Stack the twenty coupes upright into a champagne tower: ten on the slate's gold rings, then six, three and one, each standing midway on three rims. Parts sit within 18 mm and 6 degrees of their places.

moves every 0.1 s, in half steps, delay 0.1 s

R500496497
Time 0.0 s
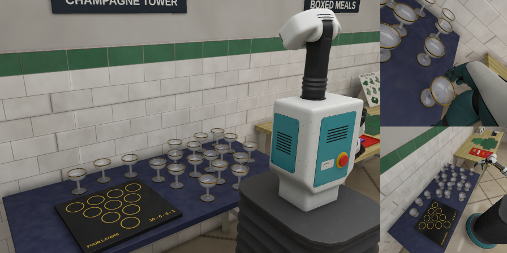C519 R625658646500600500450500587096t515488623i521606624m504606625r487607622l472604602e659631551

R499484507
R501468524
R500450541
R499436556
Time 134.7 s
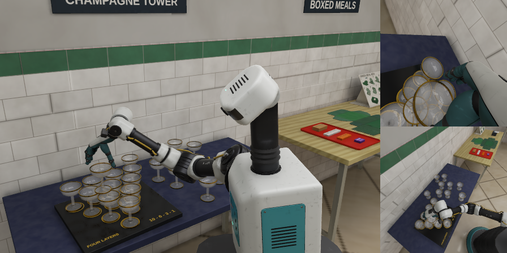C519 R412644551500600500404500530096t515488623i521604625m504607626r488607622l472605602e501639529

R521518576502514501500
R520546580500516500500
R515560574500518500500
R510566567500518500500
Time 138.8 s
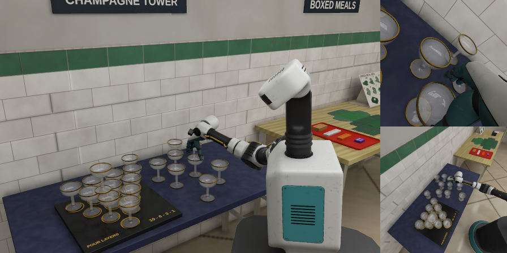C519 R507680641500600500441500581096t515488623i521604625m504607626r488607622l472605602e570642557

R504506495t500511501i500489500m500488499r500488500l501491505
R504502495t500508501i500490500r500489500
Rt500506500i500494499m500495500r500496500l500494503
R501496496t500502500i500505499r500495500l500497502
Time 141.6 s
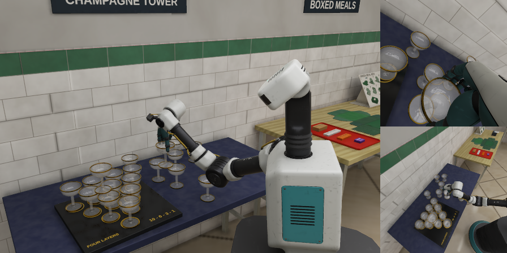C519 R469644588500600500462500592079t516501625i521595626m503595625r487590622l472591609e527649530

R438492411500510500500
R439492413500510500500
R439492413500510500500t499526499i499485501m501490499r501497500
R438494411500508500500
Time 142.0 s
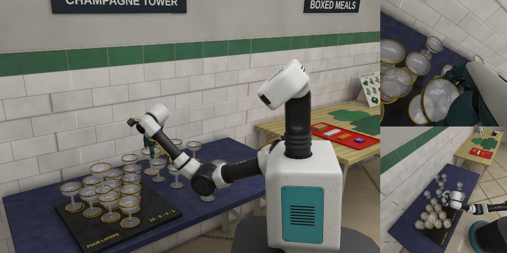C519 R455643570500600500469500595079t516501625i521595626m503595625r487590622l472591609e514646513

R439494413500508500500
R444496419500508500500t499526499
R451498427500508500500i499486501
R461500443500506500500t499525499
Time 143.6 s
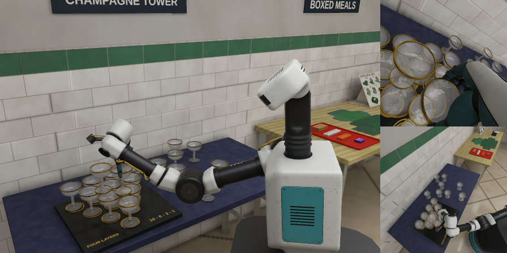C519 R433650539501600500479500598079t515500624i521595626m504595625r488590622l472591609e504639491

Rt500506500i500497500m500498500r500499500
Rt500499500i500501500m500501500r500501500l500501500
Rt500497500i500503500m500503500r500504500l500503499
Rt500496500i500505500m500505500r500506500l500505498
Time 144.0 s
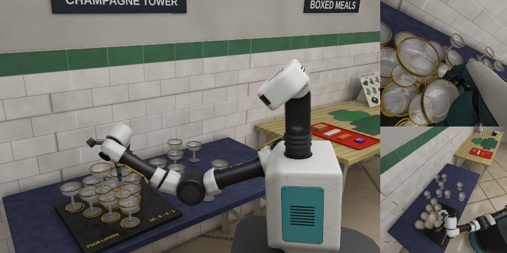C519 R433651540500600500479500598083t515498624i521596626m504596625r487591622l472591609e505640491

Rt500489499i500506500m500511500r500512500l500510495
Ri500506499m500509500
Rt500494499i500505499r500508500l500507496
R501498498r500505500l499506497
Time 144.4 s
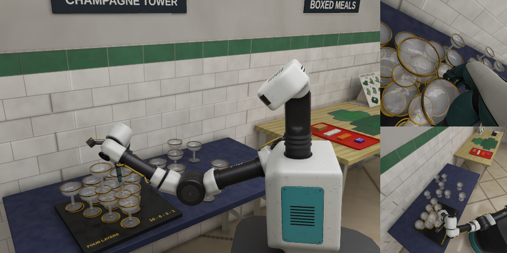C519 R433651539500600500479500598096t515488623i521604625m503606625r487603622l473597606e505640491

Rl499506497
Rl499505497
hold
Rl500502499
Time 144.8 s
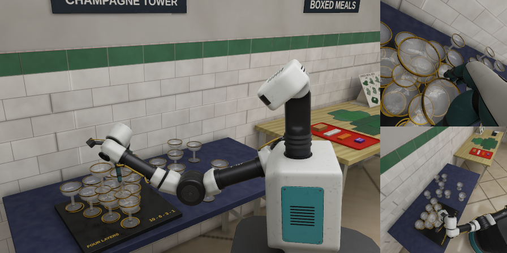C519 R432651540500600500479500598096t515488623i521605625m503607625r487607622l472602604e505640491

hold
hold
R503478497
R506462499
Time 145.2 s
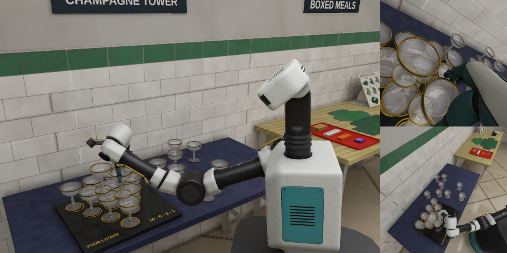C519 R433650540501600500479500598096t515488623i521605625m503607625r487607622l472604602e504639491

R514450511
R527450530
R546464555500496500500
R562486576500494500500
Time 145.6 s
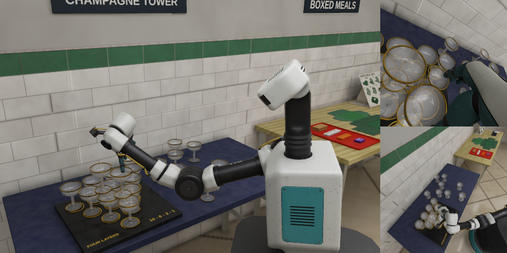C519 R438641546500600500478500598096t515488623i521605625m504607625r487607622l472604602e504638496

R568508585500496500500
R565518585500496500500
R563528584500494500500
R560532585
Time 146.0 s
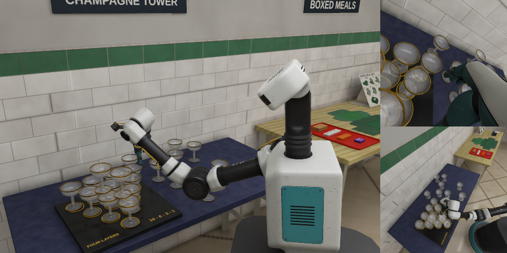C519 R452646565500600500475500597096t515488623i521605625m504607625r487607622l472604602e513647510

R560536585502496501500
R559536583502496501500
R560538585500496500500
R559538583500496500500
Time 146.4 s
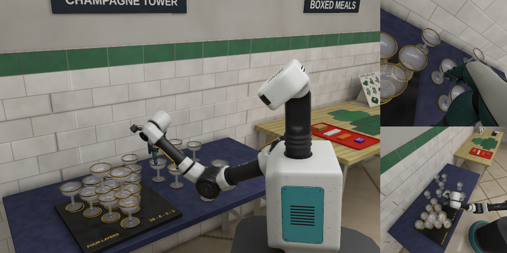C519 R465654584500600500472500596096t515488623i521605625m504607625r487607622l472604602e527653526

R557540582500496500500
R556540581500496500500
R550538571502496501500
R545536562502496501500
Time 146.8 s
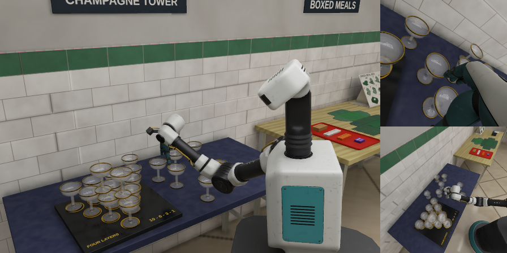C519 R476664601500600500468500595096t515488623i521605625m504607625r487607622l472604602e542655539

R534532548
R526526534
R515514517501500498500
hold
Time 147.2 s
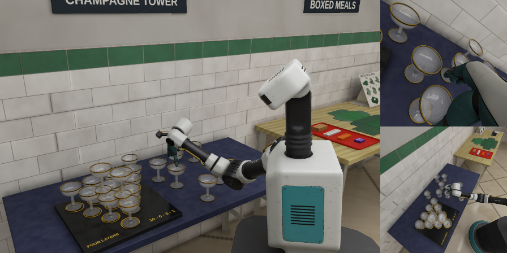C519 R482670609500600500467500594096t515488623i521605625m504607625r487607622l472604602e550655543

R501496498
hold
R503498500
R508510509
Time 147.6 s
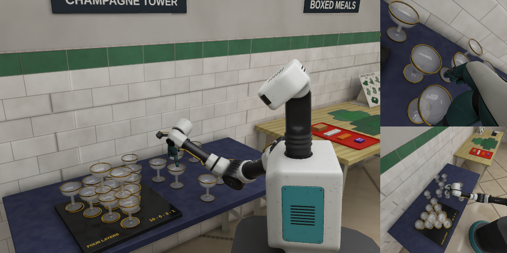C519 R482670609500600500467500594096t515488623i521605625m504607625r487607622l472604602e550655543

R512526517500498500500
R512540514
R508544506
R503536500
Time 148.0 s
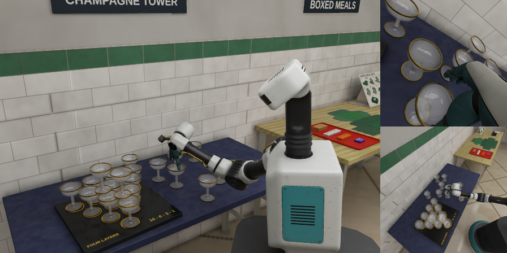C519 R484679613500600500466500594096t515488623i521605625m504607625r487607622l472604602e553657543

R500520497t500505501i500495501m500494500r500494500l500496502
R501508496t500511501i500488501m500488500r500488500l500491505
R503504497t500508501i500489500m500488500l500492504
Rt500506500i500493499m500495500r500496500l500494503
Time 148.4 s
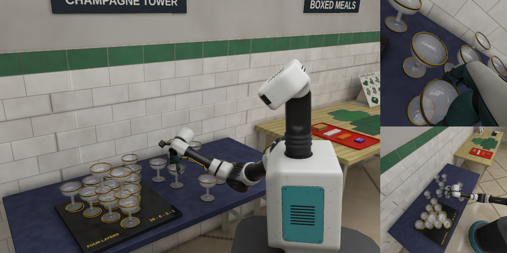C519 R484682613500600500466500594084t515496624i521594626m504596625r487597622l472597606e554658542

Rt500499500i500506499m500496500r500496500l500498501
Rt500515502i500497501r500496500l500497501
Rt501529501i499489502m501493500
Rt502540498i499480501m501490500
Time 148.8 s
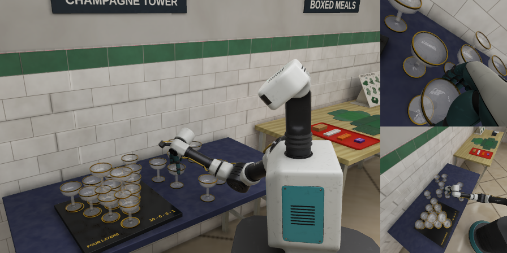C519 R484682613500600500466500594080t515500625i521595626m503596625r487593622l472593608e554658542

Rt502538497i499481501m501487500r500495500
R501494498i499480500m500486499
R503480497r500494500
R501462496t501536496
R498440493502498501500t500535497i499481501r501494500
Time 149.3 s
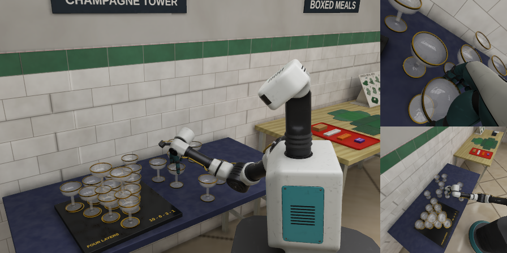C519 R484680613500600500466500594078t516502625i521594626m503596625r487592622l472593608e553657543

R492426488502496501500t500533497i500482501
R474418472500490500500t499532498i500483501m501487500
R456418452500482500500
R444424439500478500500t499530498i499484501m501488500
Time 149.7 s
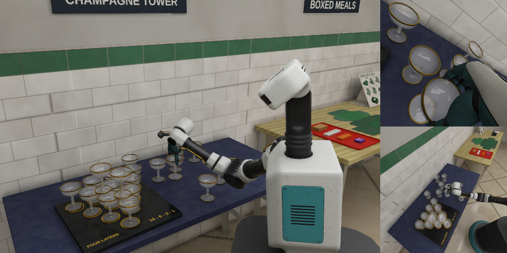C519 R480666609500600500461500592079t516502625i521594626m503596625r487592621l472593608e546653543

R440430434500476500500r500495500
R437436431500474500500
R436442430500474500500t499529498
R431448429500474500500
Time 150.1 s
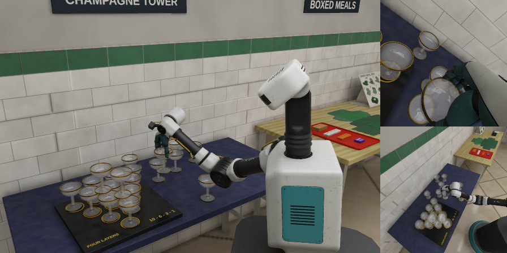C519 R466652595500600500445500584079t515501625i521594626m503596625r487592621l472593608e532649536

R428456427500474500500
R425466427500476500500t499528499i499486501m501489500
R424476426500476500500t499527499
R429486432500478500500t499526499i499487501
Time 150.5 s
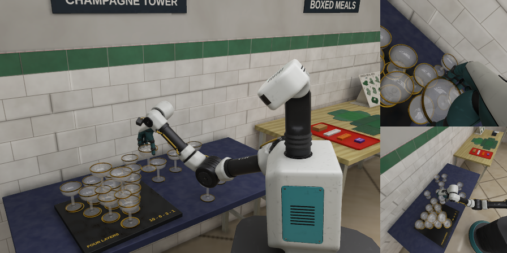C519 R450644580500600500431500572079t515501625i521594626m503596625r487592621l472593608e518642525

R438492440500480503500m501490500
R451496453500484503500t499525500i500488501
R463500463500488500500
R479498478500494500500
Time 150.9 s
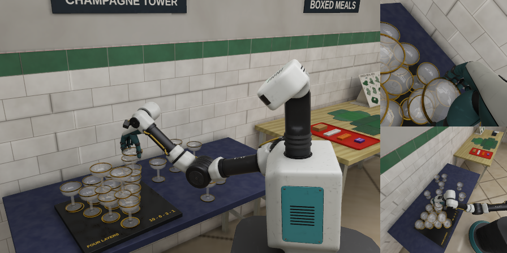C519 R437643569500600500421500562079t515501625i521594626m504596625r487592621l472593608e512639518

hold
Rt500528499i499487501
hold
hold
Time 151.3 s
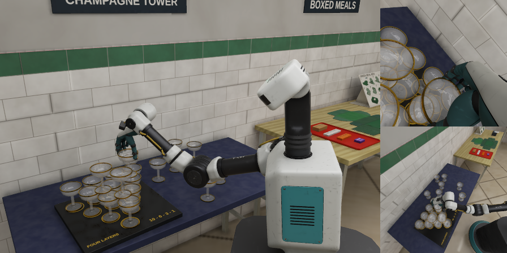C519 R435644567500600500420500560079t514501625i521594626m504596625r487592621l472593608e511638517

R503496497
R495500491500498500500
R481508479500494500500
R474518474500492500500
R482526478500494500500
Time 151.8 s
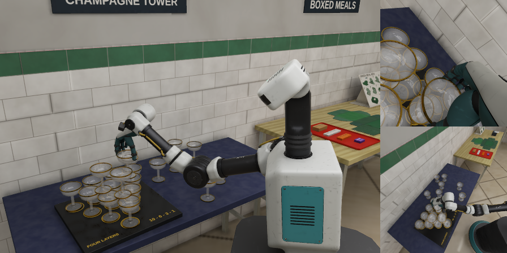C519 R432645565500600500419500558079t514501625i521594626m504596625r487592621l472593608e510638515

R491528485500496500500
R498518493
R500508497t500514501i499493501m500495500r500498500
R501500498t501500500i500499500m500499500r500500501
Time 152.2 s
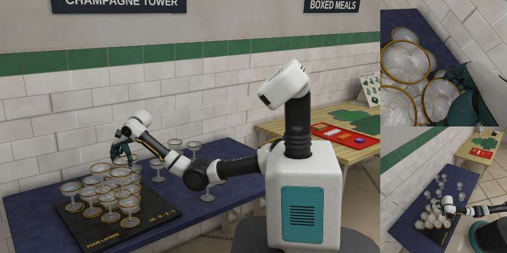C519 R430651563500600500417500556079t514501625i521594626m504596625r487592621l472593608e511640514

Rt500498500i500502500m500502500r500502500l500502499
Rt500496500i500504500m500504500r500504500l500504499
Rt500491499i500509499m500510500r500515499l500512494
Rt500490498i500509499m500510500r500513500l500512494
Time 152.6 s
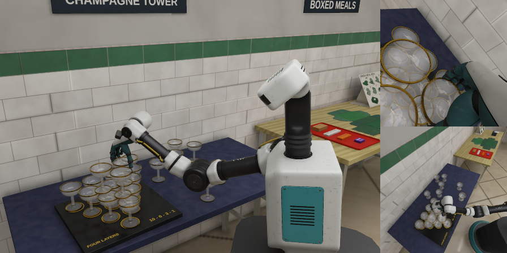C519 R430651563500600500417500556086t515497625i521597626m504599625r487595622l472596607e511640514

Rm500506500l500508496
Rt500497499l500502499
hold
Ri500502499
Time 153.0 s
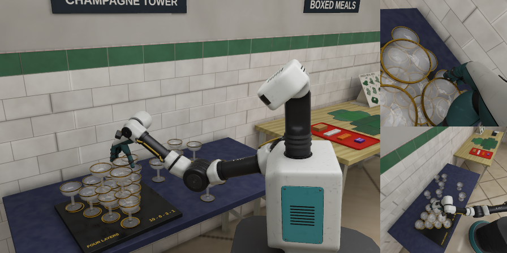C519 R430651563500600500417500556096t515488623i521603625m503606626r487607622l472605602e511640514

hold
hold
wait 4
R503482497
R504468498
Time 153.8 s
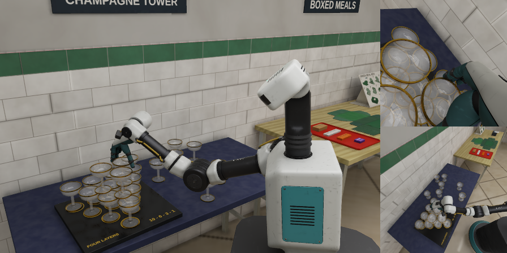C519 R430651563500600500417500556096t515488623i521601626m503606626r487607622l472605602e511640514

R508454509
R517454524t500501501i500503499m501498500r500499500l500499501
R533474545502496501500
R551502561500494500500
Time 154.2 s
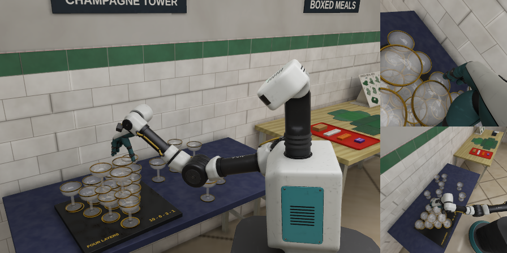C519 R432643567500600500417500556096t515488623i521602626m504606626r487606622l472604602e511636519

R562526560500492500500
R566540548500492500500
R571552536500492500500
R571552529500492500500
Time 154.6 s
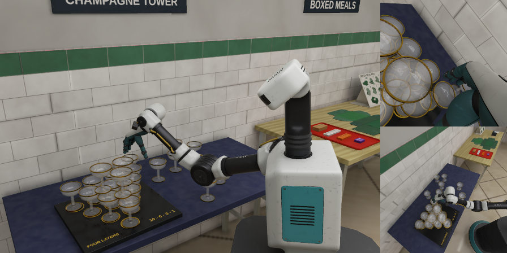C519 R446650579500600500414500551096t515489623i521602625m504605626r487606622l472604603e524646530

R572554525500490500500
R572554522500490500500
R566550520500492500500
R553538514500494500500
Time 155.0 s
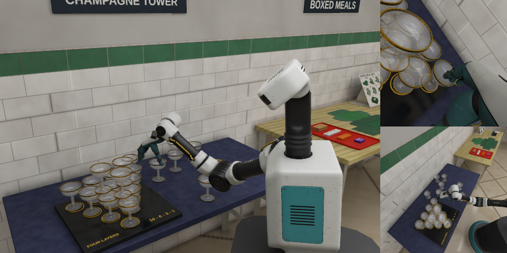C519 R461662585500600500411500545096t515489623i521602625m504605626r487606622l472604603e543656539

R531520507
hold
hold
hold
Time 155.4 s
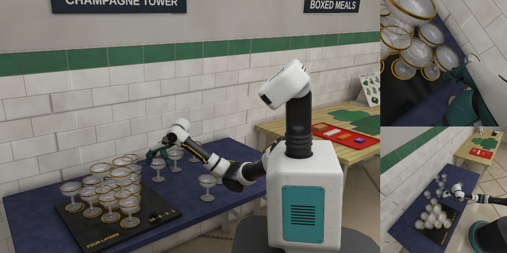C519 R466667586500600500410499543096t515489623i521602625m504605626r487606622l472604603e549657541

B501499499
B505495496
B513486491
B522476485
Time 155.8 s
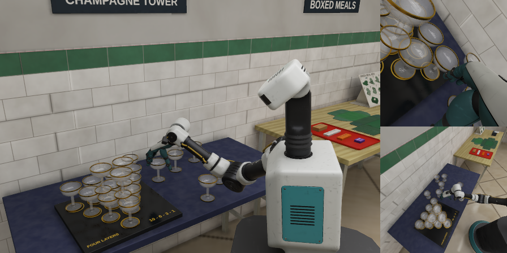C519 R466666587500600501410499544096t515489623i521602625m504605626r487606622l472604603e549657542

B531467479
B537461474
B541457472
B542455471
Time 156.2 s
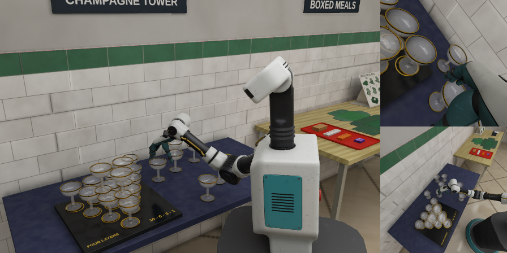C519 R467667614500600500413500550096t515489623i521602625m504605626r487606622l472604603e546657566

B540457472
B537461474
B532466477
B524474483
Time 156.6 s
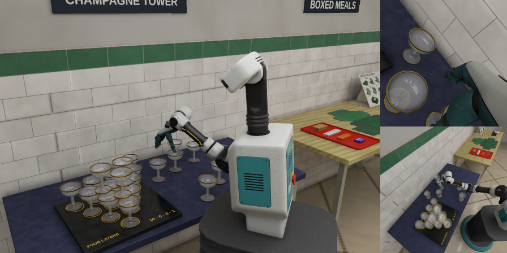C519 R471667645500600500418500557096t515489623i521602625m504605626r487606622l472604603e546657589

B516483489
hold
hold
hold
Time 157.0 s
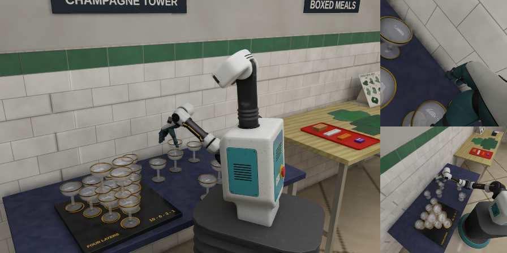C519 R473667655500600500419500559096t515489623i521602625m504605626r487606622l472604603e546657595

hold
hold
hold
hold
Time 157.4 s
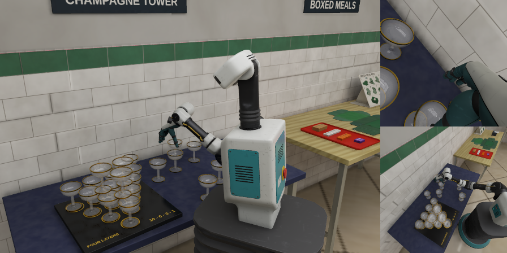C519 R473667654500600500419500559096t515489623i521602625m504605626r487606622l472604603e546657595

hold
hold
hold
hold
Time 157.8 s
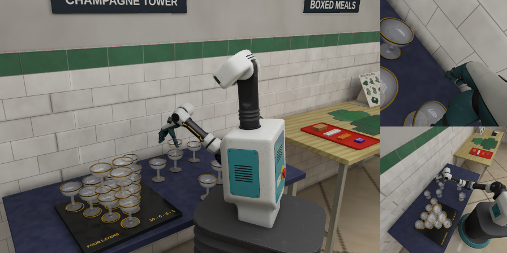C519 R473667654500600500419500559096t515489623i521602625m504605626r487606622l472604603e546657595

R510504500
R517510501
R522512502
R518510499
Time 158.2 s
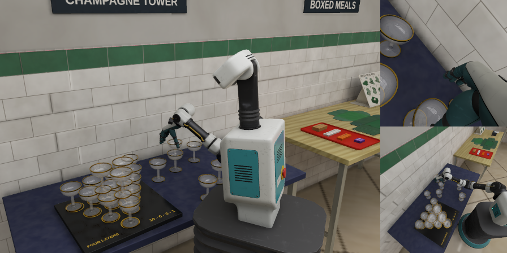C519 R475669655500600500419500559096t515489623i521602625m504605626r487606622l472604603e550658595

R511504499
hold
hold
hold
